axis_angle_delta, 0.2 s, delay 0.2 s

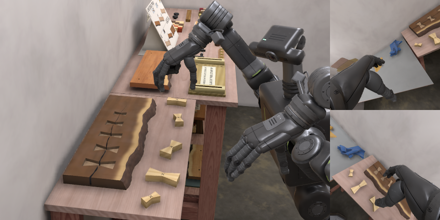R 448 58 306, 0 -1 -100, 100 9 0, 77, tips 15 0 124, 24 90 126, 6 94 125, -10 40 66, -21 39 60. L 307 447 290, 0 0 -100, -100 0 0, 96, tips 15 12 123, 21 -106 124, 4 -106 125, -13 -107 122, -28 -104 102. Base. Camera 548 1131 779, -6 -89 -46, -100 5 3

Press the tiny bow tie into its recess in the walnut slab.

right position: 4.1 8.4 -1.0; rotation: 0.03 -0.01 1.00 16.5; gripper: 5.8; thumb: 0.0 1.6 0.0; index: 0.0 -0.7 0.0; middle: 0.0 -0.9 0.0; ring: 0.0 0.0 -0.1; little: 0.0 0.0 -0.1
left position: 0.0 0.0 0.0
base: 0.0 0.0 0.0
